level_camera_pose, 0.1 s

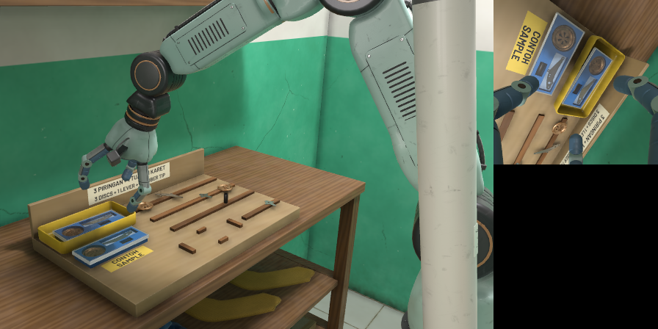R -240 363 830, -39 91 14, -71 -39 59, 93, tips 0 -54 147, 48 28 147, -47 28 147. Base. Camera 515, 1 35 94, 100 -3 0
R440591457461591514429461559093t500500500i500500500m500500500 B500500500

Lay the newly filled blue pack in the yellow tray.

R442590457460590517430458558092i499500500m501500500
